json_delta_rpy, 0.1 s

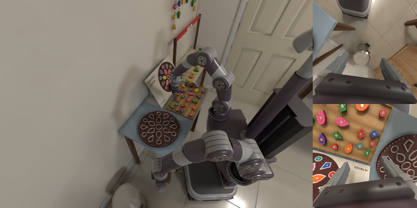R 330 -427 152, 0 0 -100, 4 100 0, 94. L 466 195 134, 0 0 -100, 0 100 0, 94. Base. Camera 455 405 1030, 2 -65 -76, -100 2 -5

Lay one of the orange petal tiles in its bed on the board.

{"right": {"position": {"x": -3.6, "y": -9.9, "z": -12.5}, "rotation": {"roll": -0.1, "pitch": -0.1, "yaw": -5.7}}}
